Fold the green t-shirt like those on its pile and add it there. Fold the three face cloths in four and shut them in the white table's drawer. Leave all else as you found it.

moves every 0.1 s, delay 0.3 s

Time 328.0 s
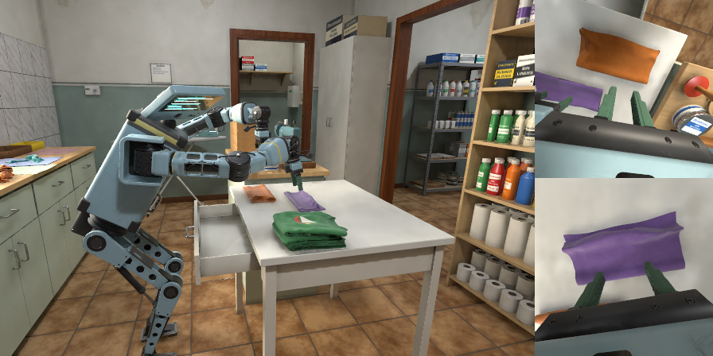C515 R542605593521598505523500403070e473565540 L496574632500600500474500597027e433526678

hold
hold
R501504500500501500500
R502508500
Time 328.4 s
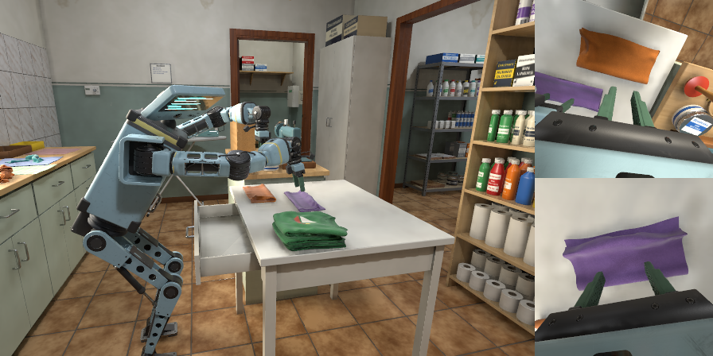C515 R542606593522597505523500403070e473565541 L496574632500600500474500597027e433526678

R504513501500501501500
R505516501500502501500
R505518501500502501500
R505517500500502501500
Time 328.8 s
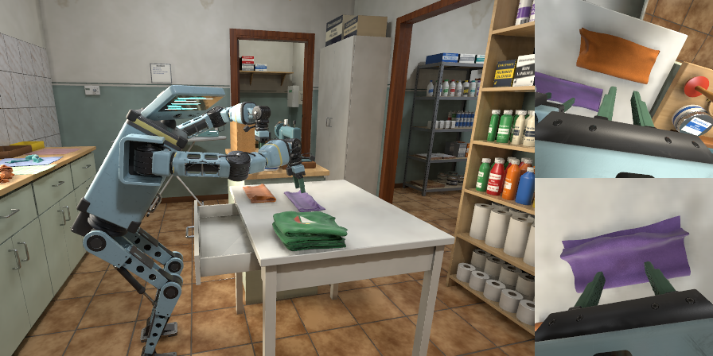C515 R543609593521598505522500402070e473566542 L496574632500600500474500597027e433526678

R504514500
R503510500
R502505500
hold
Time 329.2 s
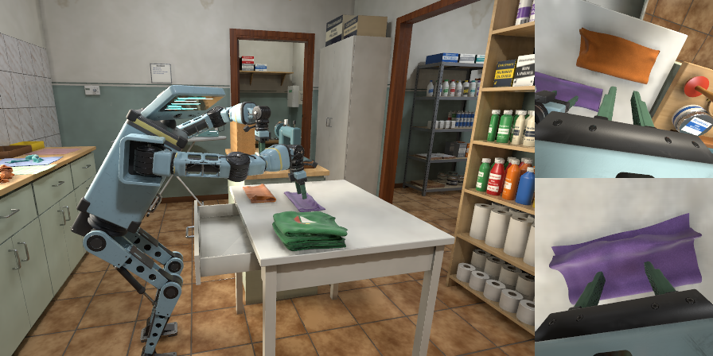C515 R545616594520598504519500402070e472568546 L496574632500600500474500597027e433526678

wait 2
R500501500
R501503500
R501504500
R501503501
